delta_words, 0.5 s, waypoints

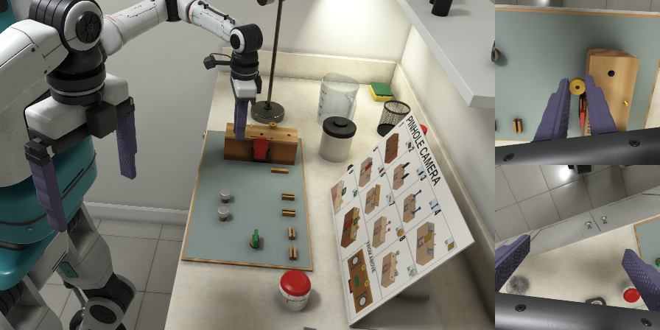R -188 457 510, 0 100 0, 50 0 86, 128. L 30 673 1029, 0 100 0, -15 0 99, 20. Base. Camera 789, 5 60 80, 100 -8 0

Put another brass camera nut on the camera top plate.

R right 1 down 1 away 1 L right 26 up 10 away 58 ccw 40 close 20 B499500500
